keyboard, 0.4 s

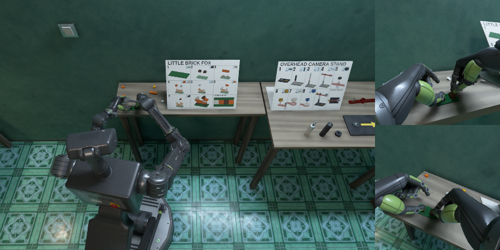R -307 1304 988, -38 92 5, -3 -6 100, 0, tips 18 50 122, 15 59 127, 6 44 70, -10 41 62, -22 39 56. L -355 1293 1000, 66 62 42, 11 48 -87, 14, tips 15 -27 124, 15 -69 126, 6 -43 74, -10 -40 66, -21 -39 59. Base. Camera 2108, 0 84 55, 100 0 0

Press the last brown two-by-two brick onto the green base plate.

R> d1 f1 w1 k3 L> z8 thumb 0 1 1
